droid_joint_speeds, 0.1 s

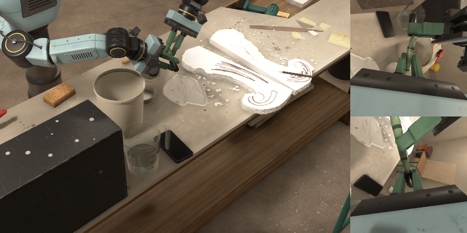R joints 77 -4 -64 51 -98 48 -113, 618 170 1041, 33 76 -56, 23 51 83, 19. L joints 91 48 -88 75 -54 68 -7, 559 209 1043, 11 -67 -74, -50 -68 54, 15. Torso joints 276. Camera 1531 -655 1975, -53 49 -69, 67 75 1

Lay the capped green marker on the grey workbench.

[0.00, 0.01, -0.02, 0.06, -0.02, 0.00, 0.07, 1.00, 0.00, 0.00, 0.00, 0.00, 0.00, 0.00, -0.01, 1.00, 0.000]
